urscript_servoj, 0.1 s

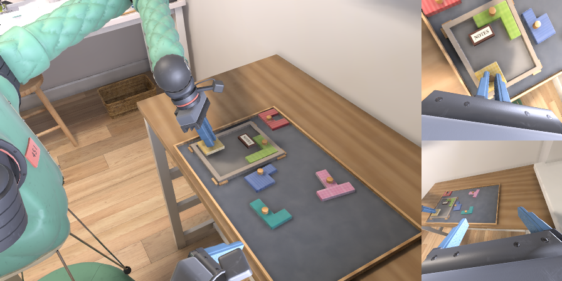R joints 82 128 -70 138 -65 37 -10, 433 -571 1000, 80 28 -52, 30 -95 -6, 110. L joints 100 31 -98 132 -105 73 68, 558 -53 813, 28 -21 -94, -60 -80 0, 13. Torso joints 452. Camera 297 -813 1460, 25 74 -63, 91 -40 -9
servoj([1.4306, 2.2397, -1.2207, 2.4111, -1.1380, 0.6533, -0.1677]) # right
rq_move(0) # right
servoj([1.7399, 0.5357, -1.7152, 2.3033, -1.8378, 1.2820, 1.1863]) # left
rq_move(225) # left
set_torso([0.452])

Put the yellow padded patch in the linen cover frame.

servoj([1.7366, 0.5348, -1.7173, 2.3030, -1.8427, 1.2812, 1.1875]) # left
rq_move(255) # left
